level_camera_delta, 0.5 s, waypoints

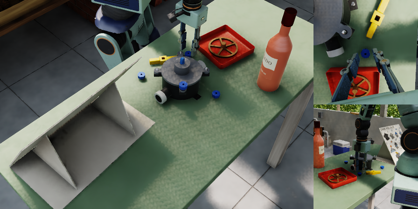R 114 943 1068, 0 100 -1, -75 1 66, 39. Camera 992, 0 77 64, 100 0 0

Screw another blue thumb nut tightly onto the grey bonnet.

R501522500
